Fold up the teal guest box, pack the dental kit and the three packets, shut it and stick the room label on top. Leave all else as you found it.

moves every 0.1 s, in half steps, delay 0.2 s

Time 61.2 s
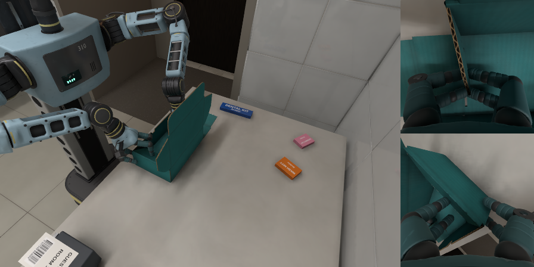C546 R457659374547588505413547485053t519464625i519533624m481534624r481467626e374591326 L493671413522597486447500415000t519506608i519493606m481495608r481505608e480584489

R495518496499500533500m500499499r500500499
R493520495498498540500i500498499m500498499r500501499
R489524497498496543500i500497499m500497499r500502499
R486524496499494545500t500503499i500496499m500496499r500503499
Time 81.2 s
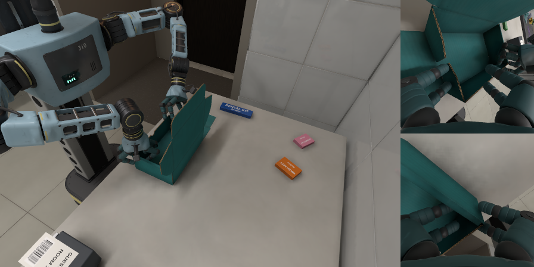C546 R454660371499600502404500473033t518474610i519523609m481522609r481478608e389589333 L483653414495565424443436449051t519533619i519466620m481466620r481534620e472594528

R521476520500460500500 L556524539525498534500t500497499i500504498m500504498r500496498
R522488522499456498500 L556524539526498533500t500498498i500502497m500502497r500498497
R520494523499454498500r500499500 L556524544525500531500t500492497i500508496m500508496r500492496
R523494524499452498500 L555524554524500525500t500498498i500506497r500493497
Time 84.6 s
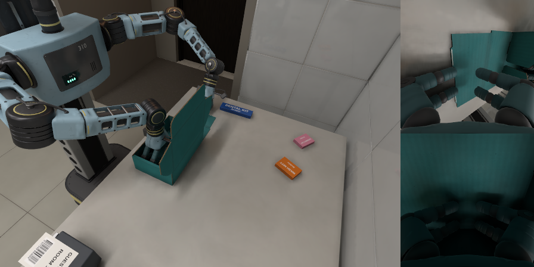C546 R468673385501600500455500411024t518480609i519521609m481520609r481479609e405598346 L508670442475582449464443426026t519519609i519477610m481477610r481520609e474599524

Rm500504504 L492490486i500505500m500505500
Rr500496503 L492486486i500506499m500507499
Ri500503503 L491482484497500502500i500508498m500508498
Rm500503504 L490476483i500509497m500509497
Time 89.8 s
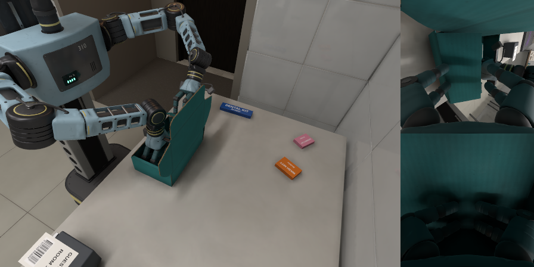C546 R468673385501600500455501411022t518481609i519519609m481518608r481481609e405598346 L490642409477571433461430440061t519540624i519463623m481462623r481540623e477591516

Rt500497503 L544478599488500484500t500494499i500507499m500506499r500491499e458514587
Rm500508505r500495503 L555492602484502484500t500489498i500515497m500513497r500484497e455522585
L561508592476506484500t500487497i500519495m500518495r500480495
L562528577471508482500t500490497
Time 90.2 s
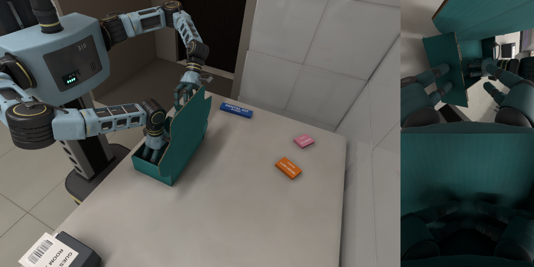C546 R468673385501600500455501411022t519481609i519519609m481519609r481480609e405598346 L494638418484568428454431444056t519537623i519464623m481465623r481536623e473592525

L562542566468508484500t500506497i500490498m500490498r500509498
Rm500508505 L549564548470508488500t500507500i500491501m500490501r500509501
Ri500505503 L531590526475508494500t500510500i500486500m500484501r500516501
Rr500496503 L515590510483506498500t500504499m500492499r500508499
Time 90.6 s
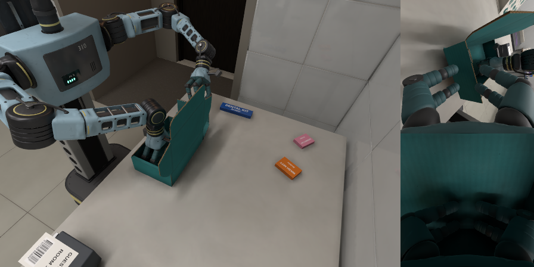C546 R468673385501600500455500411022t519481609i519519609m481519609r481480609e405598346 L504642431487557419445427458040t519530620i519474619m481475619r481525620e467597535

L505562501
Rt500496502 Li500497500
Rm500509505
Li500499500
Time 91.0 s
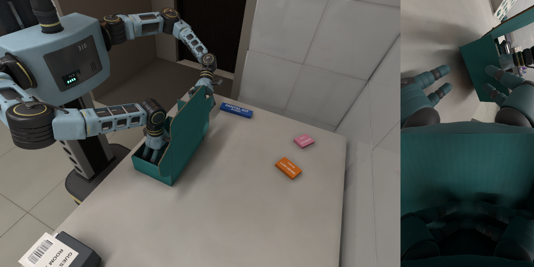C546 R468673385501600500455500411022t519481609i519519609m481519609r481480609e405598346 L507654433485549414443425467055t519536619i519465619m481464619r481536619e468603534

L499502498
hold
L496500493
Ri500505503 L486494469
L474490443
L465484425
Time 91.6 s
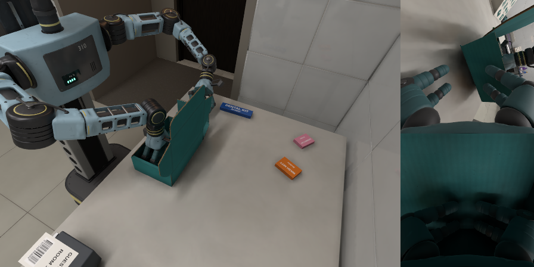C546 R468673385501600500455500411023t519480609i519519609m481519609r481480609e405598346 L507655433485549414443425467057t519536619i519463619m481463619r481536619e468603534

L461480421e523486468
L463478425503500498500
Rm500509505 L464480426507498496500
L465486432512494493500
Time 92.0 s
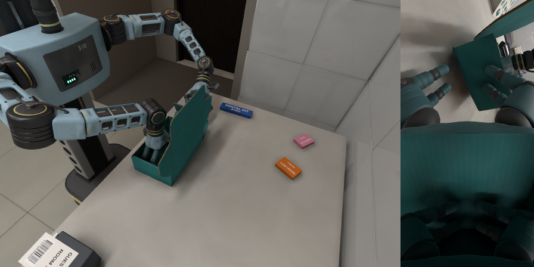C546 R468673385501600500455500411023t519480609i519520609m481519609r481480609e405598346 L504653425485549414443425467057t519536619i519463619m481463619r481536619e470603530

L467490436517490493500
Ri500506504r500496504 L469498444518490492500
L473504453520490491500i500501500m500501500r500499500
L478512467525486488500t500497499i500505499m500505499r500495499
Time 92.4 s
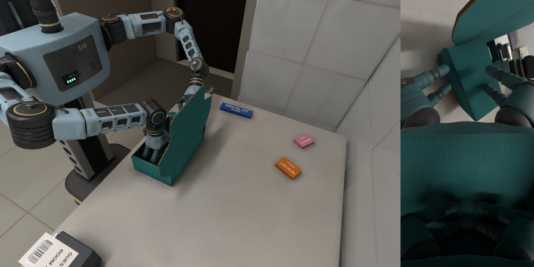C546 R468673385501600500455500411023t519480609i519520609m481519609r481480609e405598346 L497650412488554417442428461057t519536619i519463619m481463619r481536619e474598524

Rm500510506 L484516477530484485500t500495499i500507499m500507499r500493499e506400431
Rt500497502 L489520485537480483500i500507499e498390418
L491524493541480483500t500497499i500506498m500506498r500495498e491396410
Rt499498502m500509505 L493530495541480483500m500505499r500497499e489414409
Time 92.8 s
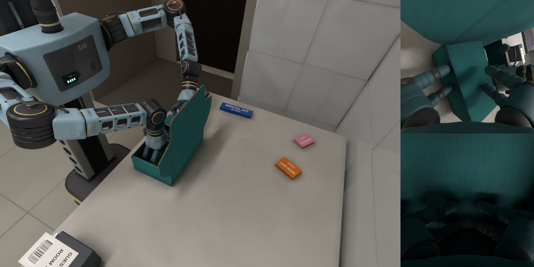C546 R469673385501600500455500411024t519480609i519520609m481520609r481481609e405598346 L493652406497565424441437449052t519534618i519466618m481466618r481534618e477586515

L495530496539480484500i500503499r500498499e490440416
Ri500505503 L497530499538480485500e493466430
L498528501536482486500m500502500e499488438
Ri500504503m500508505 L502526503534484487500e503502450
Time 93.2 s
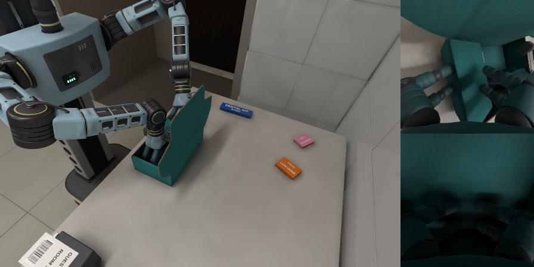C546 R469673385501600500455500411024t518480609i519520609m481520609r481481609e405597346 L493656406511580440443456431046t519531617i519469617m481469617r481530617e475571502

Rr500495503 L500524504532484488500t500498498i500503498m500503498r500498498e507512457
Rt501498502 L501524506531486489500m500502498e508518463
Rm500507505 L501522506526488489500m500502498r500497498e509522467
L501520506524490490500t500498499i500502499m500502498e507520468
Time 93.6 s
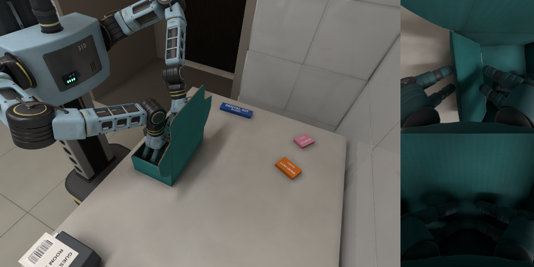C546 R469673385501600500455501411024t517480609i519520609m481521609r481481610e405597346 L493660407521587456447472420045t519531617i519470617m481471617r481529616e475570493

Ri500503503 L501518506520490491500t500498499i500502499m500502498r500497499e505518469
L501516506518492492500t500498498i500502498m500502498r500497499e505516476
Rm500507505r500495502 L501516506515494494500i500502498e505516481
Rt501499502 L502514508513494495500t500499498i500502498m500501498r500498498e505518485
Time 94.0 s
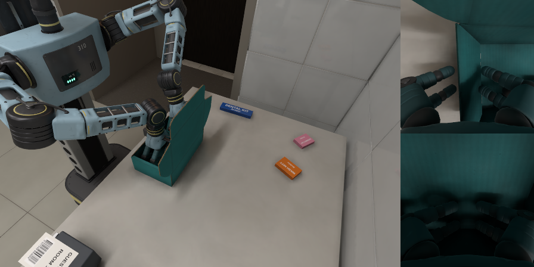C546 R469673385501600500455501411024t518480609i519520609m481520609r481480609e405597346 L493664408528592471452488413040t519529615i519473615m481474615r481527614e477573488

Rm500507505 L502514508513494495500t500498498i500502498m500501498r500497498e506518490
Rr500496502 L504514507513494495500i500502498m500502498r500496498e504518484
Rt500500502m500506505 L502514503513496495500t500498499i500503498m500503498e503518482
Rr500497502 Lm500503499r500495499
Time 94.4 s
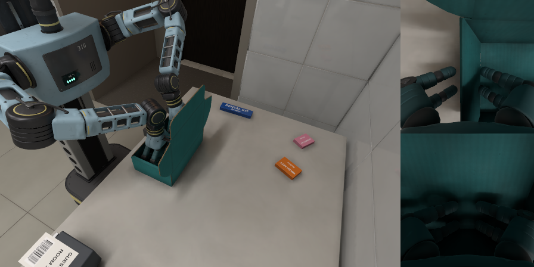C546 R468673385501600500455501411024t519479610i519520609m481520609r481479609e405597346 L494666410532593480455497411035t519527613i519475613m481475613r481526613e477576486

Rr500498502 Lt500498499i500503499m500503499r500495499
Lt500495495i500506495m500506495r500492495
L501506502502500499500t500494495i500506494m500506494r500491494
Rt499500501r500499502 Lt500491494i500509493m500509493r500487493
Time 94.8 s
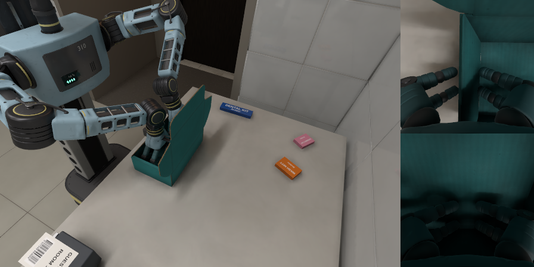C546 R468673385501600500455501411024t519480610i519520610m481520609r481479609e405597346 L494667410535593487457503410030t519524612i519478611m481478611r481524611e478578483

Ri500503502 Lt500494497i500507496m500507496
Lt500495498r500488494
Li500505498m500505498r500488494
Rm500505505r500500501 L499504503t500496498m500505498r500488493
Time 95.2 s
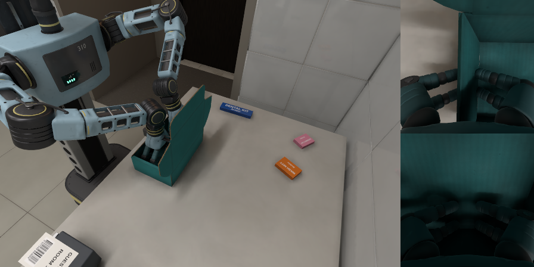C546 R468673385501600500455501411024t519480610i519520609m481520609r481479610e405597346 L494668410535593488458504410016t519517607i519485605m481485605r481521608e478578483

Ri500502502 L499508503i500505498r500488493e506514506
L499512503t500496497m500505497r500488492e509522511
L499514503i500505497m500506497r500488492e509526507
Rr500501501 L499514503t500496497r500488492e506518506
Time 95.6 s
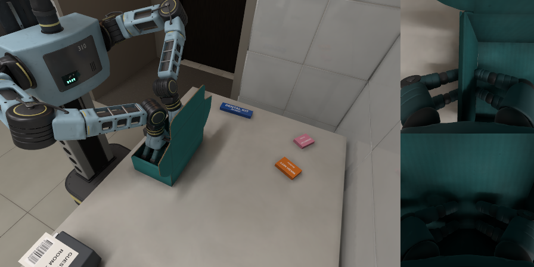C546 R468673385501600500455501411023t518480610i519520609m481520609r481479610e405597346 L494668410536593488458504409013t519516607i519486605m481486605r481519608e478579483

Lt500496497i500505498e504512502
Lr500489492
Rt501500500r500501501 Lt500496496i500505498m500505498r500489492
Rm500504504r500501501 Lm500506498r500488491
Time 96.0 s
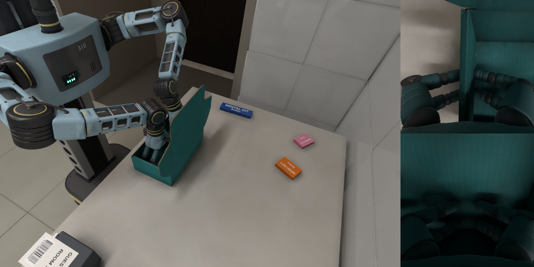C546 R468673385501600500455500411023t518480610i519520609m481520609r481479610e405597346 L494669411536593488458504409010t519515606i519488603m481488604r481516607e479581484

Lt500495496i500506498
Lt500495495m500507497
Rr500502500 L497508499t500495495i500506497r500488490
Lt500495495i500507497m500507497r500487490
